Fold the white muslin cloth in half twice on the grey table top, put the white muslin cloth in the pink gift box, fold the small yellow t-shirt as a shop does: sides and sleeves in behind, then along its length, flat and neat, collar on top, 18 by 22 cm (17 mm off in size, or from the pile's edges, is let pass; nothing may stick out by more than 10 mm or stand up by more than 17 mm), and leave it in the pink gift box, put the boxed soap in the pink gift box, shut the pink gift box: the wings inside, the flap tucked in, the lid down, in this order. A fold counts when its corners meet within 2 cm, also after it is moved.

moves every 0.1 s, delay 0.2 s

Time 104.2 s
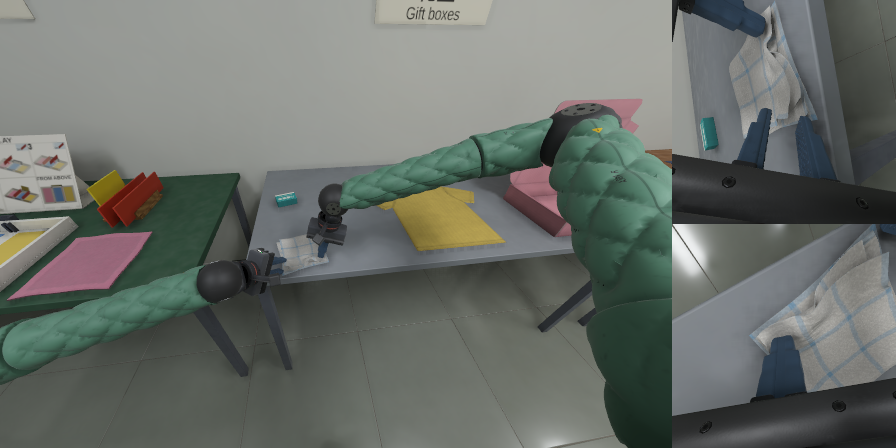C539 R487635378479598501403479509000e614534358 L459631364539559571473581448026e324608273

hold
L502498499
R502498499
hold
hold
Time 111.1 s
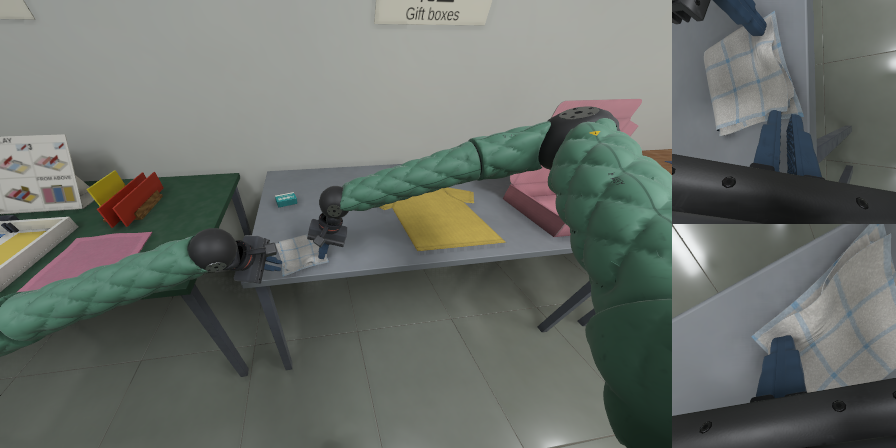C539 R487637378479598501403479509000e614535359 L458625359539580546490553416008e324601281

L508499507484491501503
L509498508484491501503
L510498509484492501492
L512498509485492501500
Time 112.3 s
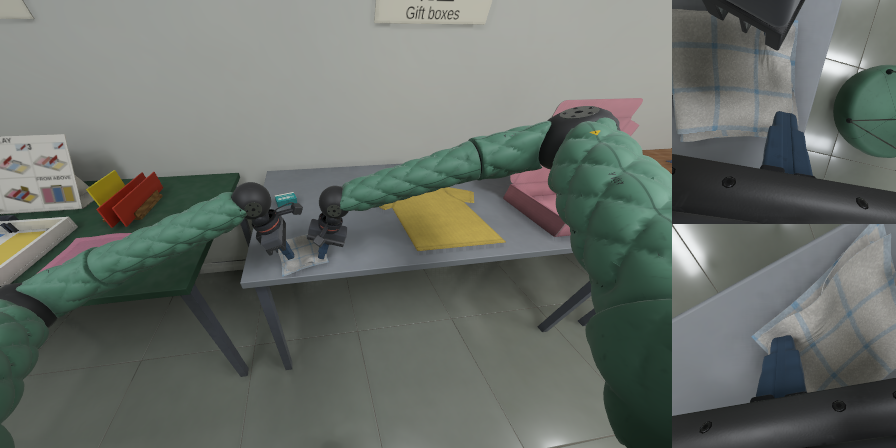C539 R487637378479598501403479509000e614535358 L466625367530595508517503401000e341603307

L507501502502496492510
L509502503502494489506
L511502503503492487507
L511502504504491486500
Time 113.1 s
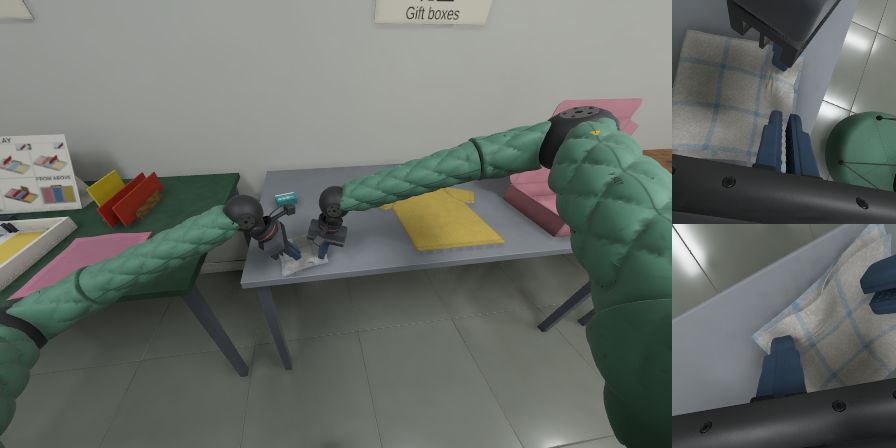C539 R487637378479598501403479509000e614535358 L471626369550584518531502405006e338611298

R501502499 L517507504501498497500
L516510504
L512513502
R501501499 L505511500
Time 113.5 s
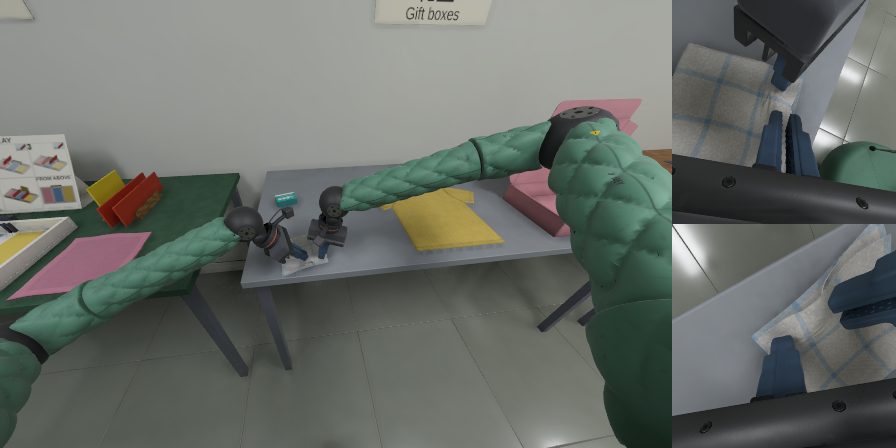C539 R487637378479598501403479509000e614535359 L477629371559577525539500408006e341619295

L502508499
L501504499
L501501499
hold
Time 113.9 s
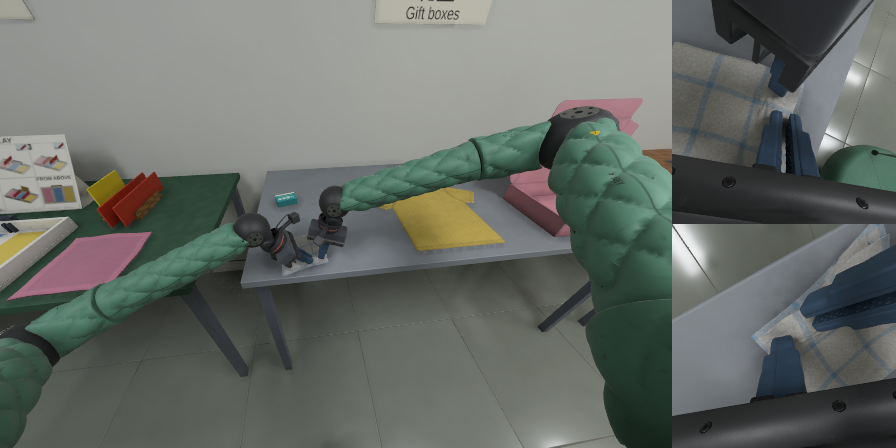C539 R487637378479598501403479509000e614535359 L479634372559577525539500408006e342621295

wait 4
L501500500
hold
L501500499
L501500499
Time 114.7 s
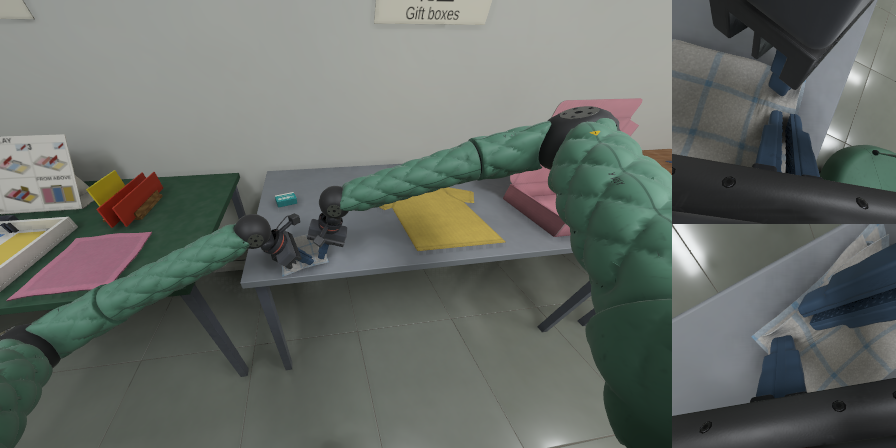C539 R487637378479598501403479509000e614535359 L479635372559577525539500408006e342621295

hold
L501500499
hold
hold
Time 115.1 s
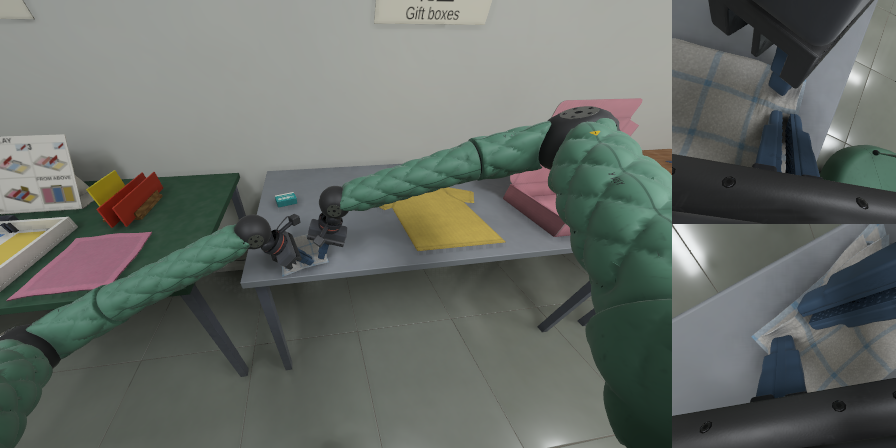C539 R487637378479598501403479509000e614535359 L479635372559577525539500408006e342621295

hold
L499499499
L496499497
L493499495
L493500495
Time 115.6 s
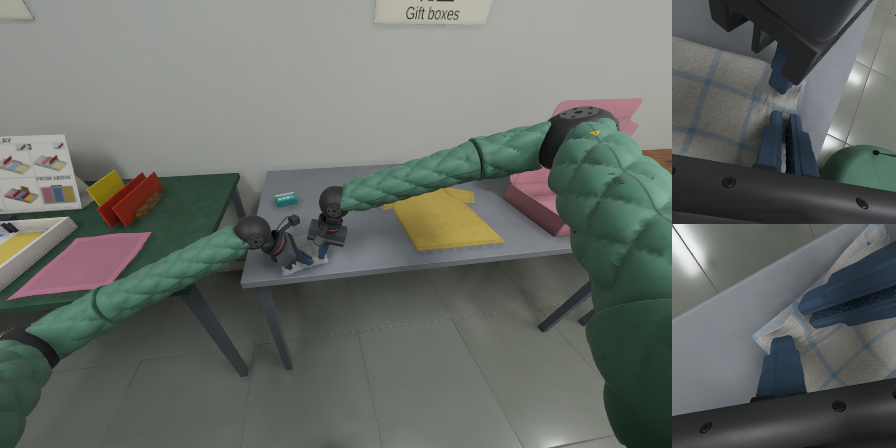C539 R487637378479598501403479509000e614535358 L478635371559577525539500408006e341621294

L493500495
L493500495
L493499495
L493500495
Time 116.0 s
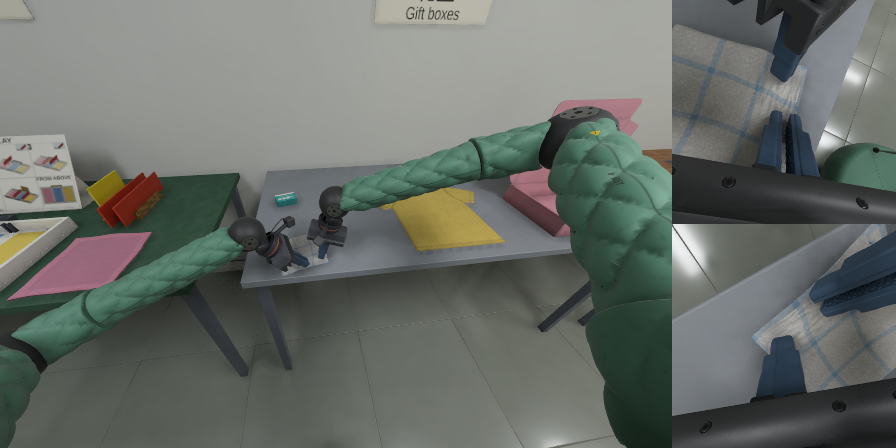C539 R487637378479598501403479509000e614535359 L475635370559576525539500408006e338619291

L492500495
L493500495
L493500495
L493500495
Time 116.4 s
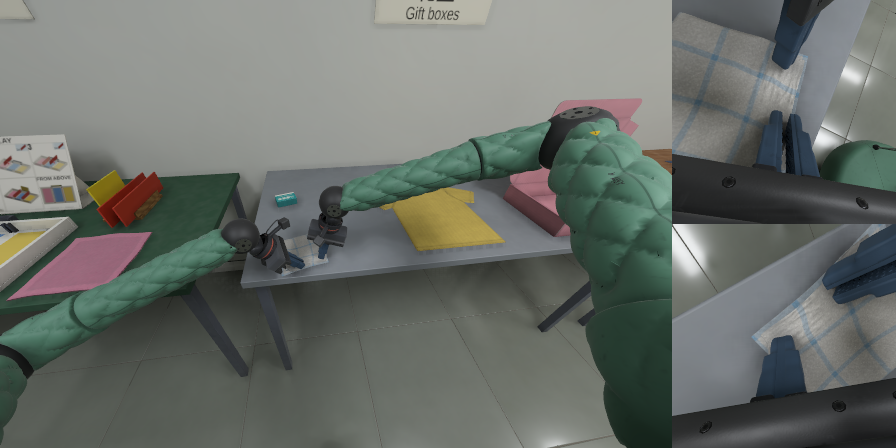C539 R487637378479598501403479509000e614535359 L472635368560576525539500408006e336618288

L492500495
L492500495
L493500495
L493500495
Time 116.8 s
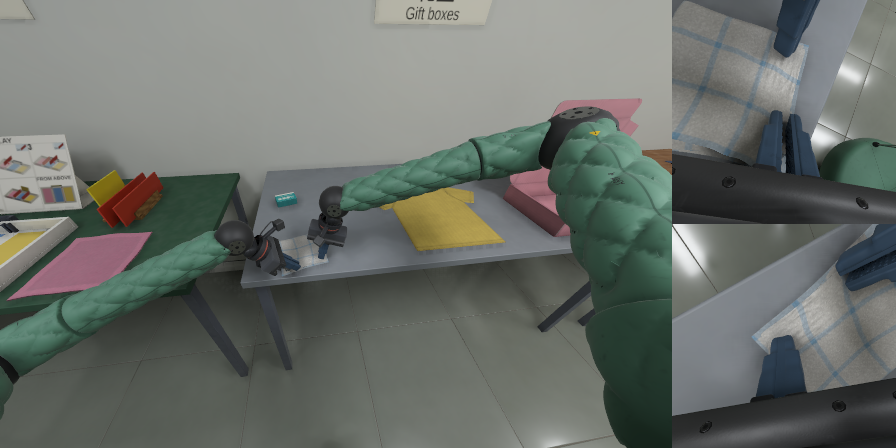C539 R487637378479598501403479509000e614535359 L469635366560576525539500408006e333617284

L493500495
L492500495
L492500495
L492500495
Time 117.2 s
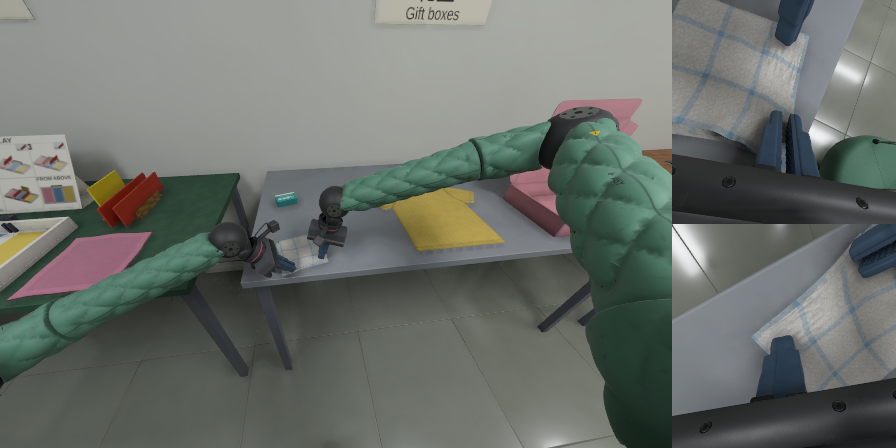C539 R487637378479598501403479509000e614535359 L465635365560576525538500408006e330615281

L494500496
hold
hold
hold
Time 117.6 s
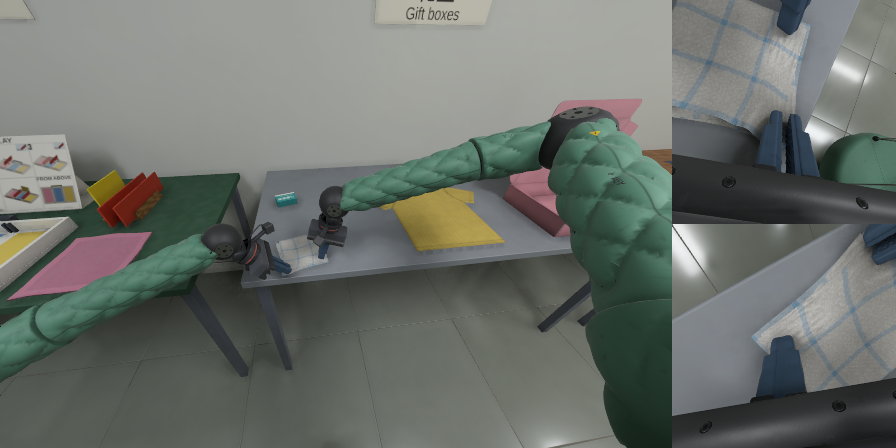C539 R487637378479598501403479509000e614535359 L463636364560576525539500408006e328614279

L500495498
L498491497500500501504
L498488498499501504500
L500487499497503508509
L501487500496504511500
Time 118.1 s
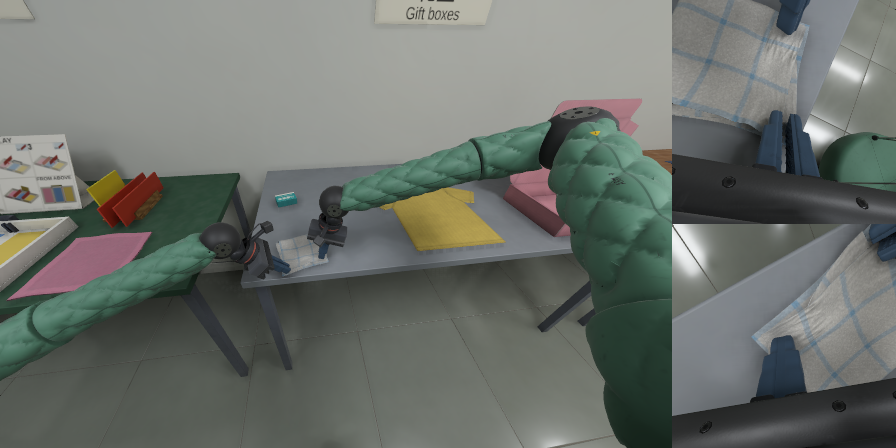C539 R487637378479598501403479509000e614535359 L462634363559577525539500408007e328613279

R501502499 L501489500496504513506
L501489500496505514500
R501501499 L502488500495505515506
L502487501495505515500
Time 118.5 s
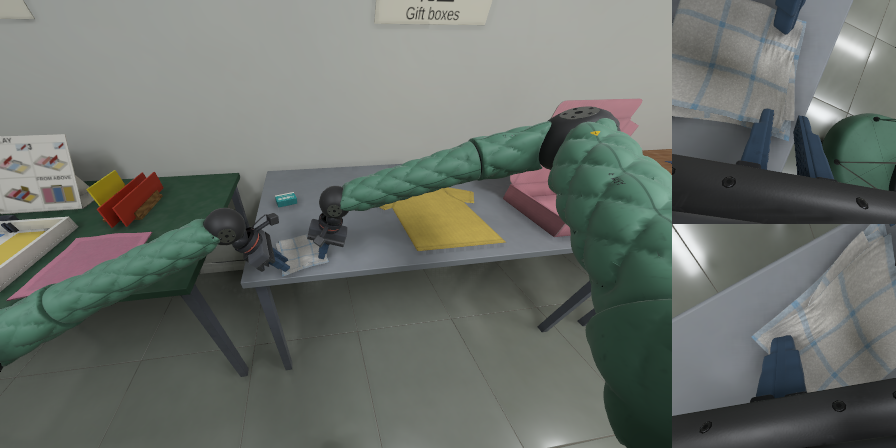C539 R487637378479598501403479509000e614535359 L462630363549585518534501406022e331609288

L502488501495504514500
L501489501496504511500
L501492500498503507500
L501495500499501504500
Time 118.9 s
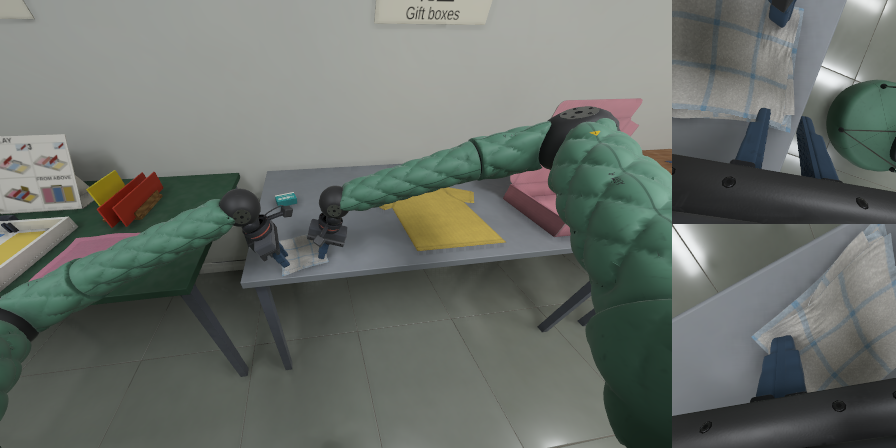C539 R487637378479598501403479509000e614535358 L462625364531595509527500404028e338604302

L501498499500500502503
hold
L501499499500500500500
hold
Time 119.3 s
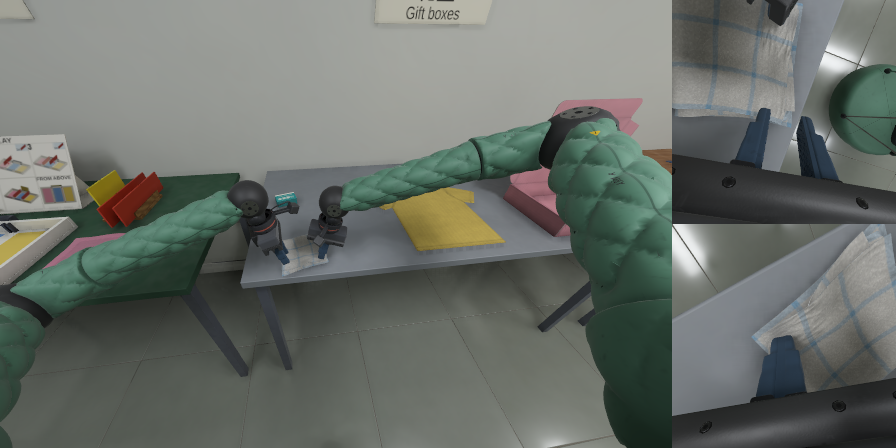C539 R487637378479598501403479509000e614535358 L462623364525597507525500403028e340602306

hold
L501499499501496500500
L501499499501491500496
L502498499502486500500
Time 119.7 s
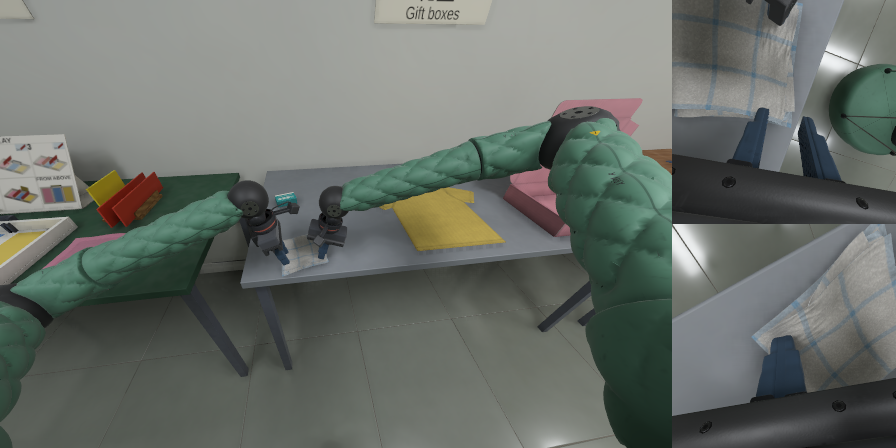C539 R487637378479598501403479509000e614535358 L462623364525597507527500404031e340602306

L503498499503483499494
L503498498503482499500
L502499498503482500500
L502499499503482500500
